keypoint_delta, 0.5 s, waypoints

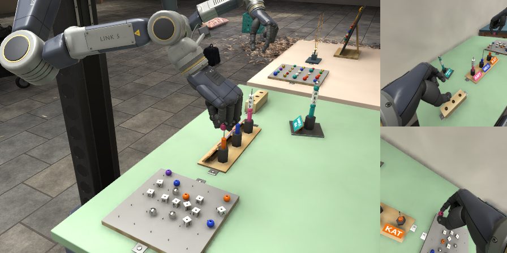R 76 327 631, 7 99 12, 87 0 -50, 4, tips 15 32 125, 16 58 125, 6 44 73, -10 41 64, -22 39 58. L 241 282 1130, -21 91 -36, -63 15 76, 18, tips 15 -23 124, 15 -71 126, 6 -43 74, -10 -40 66, -21 -39 59. Base. Camera 487, 0 47 88, 100 0 0

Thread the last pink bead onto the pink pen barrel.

R572486674503500498495500503t500502499i500498499m500500500r500500500l500500500 L500500500503500497497501504t500500500i500501499m500500500r500500500l500500500 B500500500
